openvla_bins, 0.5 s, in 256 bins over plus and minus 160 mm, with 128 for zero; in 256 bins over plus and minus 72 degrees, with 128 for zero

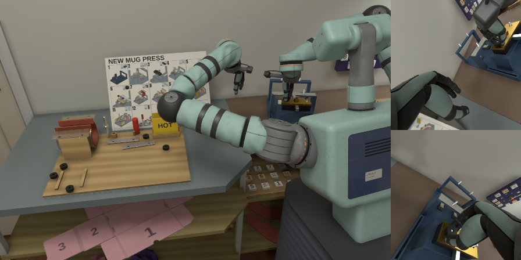R 357 -129 1202, 3 84 54, 43 -50 75, 16, tips 12 22 104, 13 53 106, 3 50 105. L 163 -157 1180, 3 84 54, -39 51 -77, 29, tips 13 -19 105, 18 -60 105, 3 -60 105. Base. Camera 688, -3 -84 -54

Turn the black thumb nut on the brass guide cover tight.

128 127 129 130 183 164 5 128 128 128 128 128 128 128 128 128 128 128 128 128 128 128 91 128 128 128 128 128 128 128 128 128 128 128 128
